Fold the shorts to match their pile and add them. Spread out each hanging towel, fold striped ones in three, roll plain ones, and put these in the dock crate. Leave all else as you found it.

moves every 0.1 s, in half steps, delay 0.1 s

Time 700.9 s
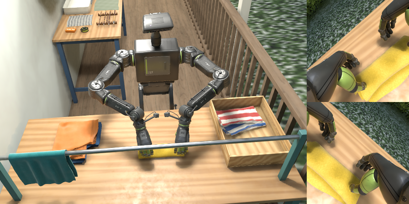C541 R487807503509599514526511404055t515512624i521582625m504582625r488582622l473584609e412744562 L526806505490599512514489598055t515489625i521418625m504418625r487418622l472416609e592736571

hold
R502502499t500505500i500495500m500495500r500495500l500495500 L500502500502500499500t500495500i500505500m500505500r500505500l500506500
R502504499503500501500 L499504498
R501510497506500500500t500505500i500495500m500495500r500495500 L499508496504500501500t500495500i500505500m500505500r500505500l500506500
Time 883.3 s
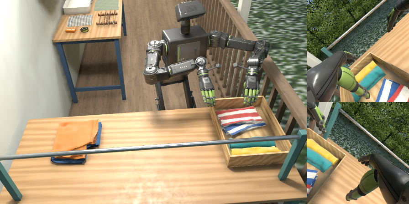C541 R570762558509594468511468406096t515488623i521605624m504606625r488607622l472604602e484735593 L620760557487594469524533591096t515512623i521394624m504394626r488393621l472396602e668739660

B448492477
B456493481
L503502497500500500500 B466494485
B478496489
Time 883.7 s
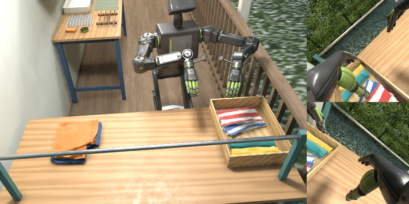C541 R553762577507594468505467406096t515488623i521605624m504606625r488607622l472604602e471736615 L602760573485594470530533590096t515512623i521394624m504394626r488393621l472396602e658739671

B491498495
hold
hold
B500500500
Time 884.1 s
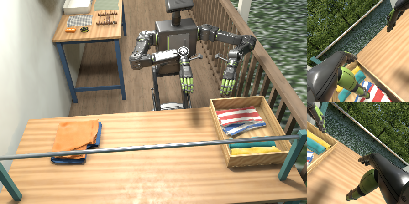C541 R550762580506595468504468405096t515488623i521605624m504606625r488607622l472604602e469736618 L599761575485594470531533589096t515512623i521394624m504394626r488393621l472396602e657739672

hold
hold
hold
hold
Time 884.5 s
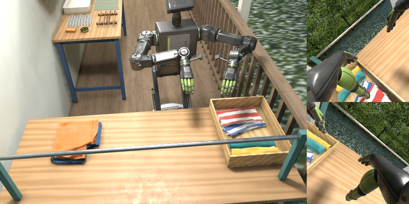C541 R550762581506594468504467406096t515488623i521605624m504606625r488607622l472604602e469735618 L599760575485594470531533589096t515512623i521394624m504394626r488393621l472396602e657739672

hold
hold
hold
hold
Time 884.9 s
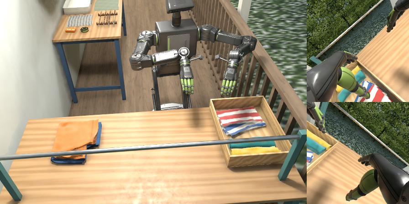C541 R550762580506595468504468405096t515488623i521605624m504606625r488607622l472604602e469735618 L599761575485594470531533589096t515512623i521394624m504394626r488393621l472396602e657739672

hold
hold
hold
hold
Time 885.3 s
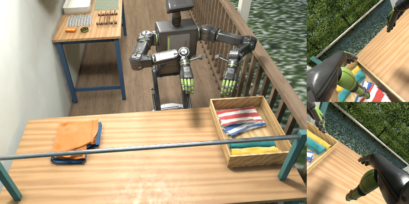C541 R550762580506595468504468405096t515488623i521605624m504606625r488607622l472604602e469735618 L599761575485594470531533589096t515512623i521394624m504394626r488393621l472396602e657739672

hold
hold
hold
hold
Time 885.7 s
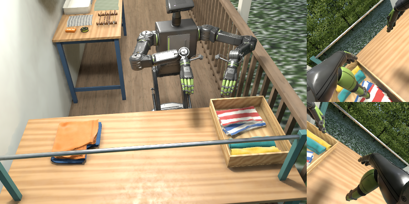C541 R550762580506595468504468405096t515488623i521605624m504606625r488607622l472604602e469735618 L599761575485594470531533589096t515512623i521394624m504394626r488393621l472396602e657739672

hold
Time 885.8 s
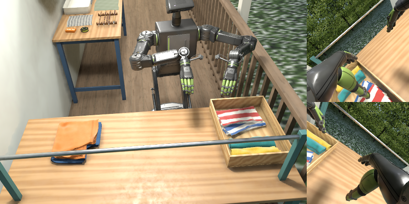C541 R550762580506595468504468405096t515488623i521605624m504606625r488607622l472604602e469735618 L599761575485594470531533589096t515512623i521394624m504394626r488393621l472396602e657739672

hold
hold
hold
hold
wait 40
done
